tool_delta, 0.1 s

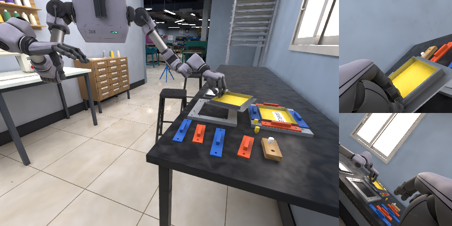R -370 99 643, 56 83 3, 83 -56 5, 96, tips 15 -12 123, 26 105 124, 5 106 125, -16 106 122, -40 102 103. L 250 237 777, 27 93 -27, -65 38 66, 0, tips 16 -42 123, 21 -55 126, 5 -53 125, -12 -43 56, -28 -40 51. Base. Camera 1132, 1 40 92, 100 -2 0

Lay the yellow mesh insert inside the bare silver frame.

R500500500 L510526494500493482500t509457471i497533481m500527480r500501500l500501500
